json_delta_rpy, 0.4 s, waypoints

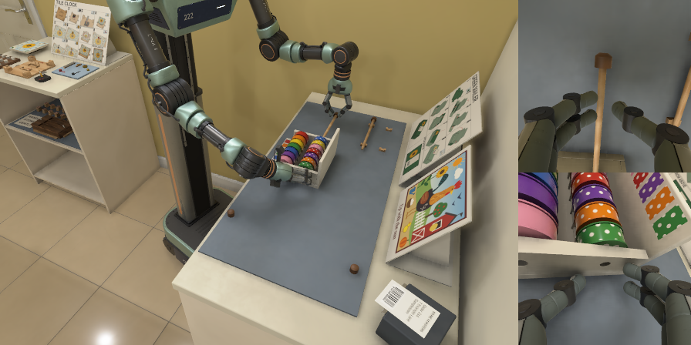R 571 -54 42, 27 74 -62, 86 10 50, 42, tips 0 -30 146, 12 28 147, -12 29 147. L 474 315 88, 0 0 -100, 96 29 0, 15, tips 0 17 145, 12 -16 147, -12 -16 146. Base. Camera 1007 -758 782, -50 57 -66, 75 66 0

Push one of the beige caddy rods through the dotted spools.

{"right": {"position": {"x": -1.6, "y": 1.6, "z": -0.1}, "rotation": {"roll": 0.2, "pitch": 0.1, "yaw": -0.2}, "grip": 0.34, "thumb": {"thumb_x": 0.0, "thumb_y": -1.5, "thumb_z": 0.8}, "index": {"index_x": 0.0, "index_y": 0.4, "index_z": -0.2}, "middle": {"middle_x": 0.0, "middle_y": 0.1, "middle_z": 0.0}}, "left": {"position": {"x": -9.1, "y": 71.5, "z": -10.0}, "rotation": {"roll": 0.0, "pitch": 0.1, "yaw": 0.1}, "thumb": {"thumb_x": 0.0, "thumb_y": -0.3, "thumb_z": 0.2}, "index": {"index_x": 0.0, "index_y": 1.1, "index_z": 0.3}, "middle": {"middle_x": 0.0, "middle_y": 0.6, "middle_z": 0.0}}, "base": {"forward": 0.0, "left": -0.1, "turn_left": 0.0}}
